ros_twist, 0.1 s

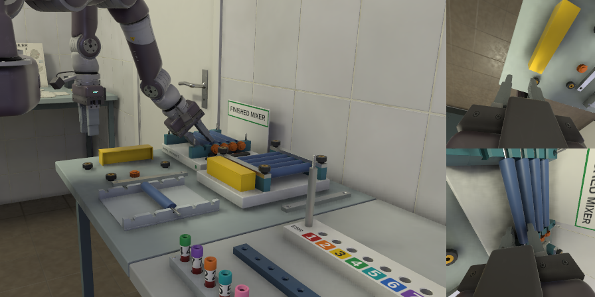R 591 111 58, 64 0 -77, 77 0 64, 30. L 312 253 93, 0 -1 -100, 17 -98 0, 36. Base. Camera 43 -875 339, 51 82 -25, 85 -52 3

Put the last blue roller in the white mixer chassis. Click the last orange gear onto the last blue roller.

right_twist: {linear: {x: -0.030, y: -0.004, z: 0.135}, angular: {x: 0.00, y: 0.00, z: 0.00}}
right_gripper: {position: 0.030}
left_twist: {linear: {x: 0.000, y: 0.000, z: 0.000}, angular: {x: 0.00, y: 0.00, z: 0.00}}
left_gripper: {position: 0.036}
cmd_vel: {linear: {x: 0.000, y: 0.000}, angular: {z: 0.00}}
